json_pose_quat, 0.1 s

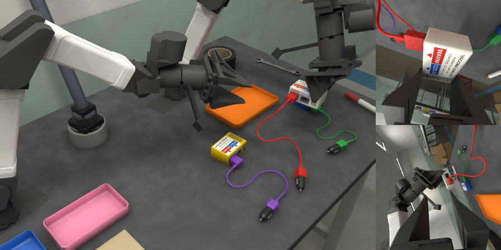R 361 174 196, 65 73 -19, -24 -4 -97, 45. L 476 354 145, 37 -11 -92, 2 99 -11, 54. Camera 687 -473 672, -47 63 -62, 80 60 1
{"right": {"position": [0.361, 0.174, 0.196], "rotation": [0.610, -0.699, 0.327, -0.181], "gripper": 0.045}, "left": {"position": [0.476, 0.354, 0.145], "rotation": [0.187, 0.001, 0.981, -0.057], "gripper": 0.054}}

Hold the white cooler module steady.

{"right": {"position": [0.369, 0.222, 0.189], "rotation": [0.618, -0.717, 0.269, -0.178]}, "left": {"position": [0.478, 0.357, 0.145], "rotation": [0.188, 0.059, 0.978, -0.072], "gripper": 0.044}}
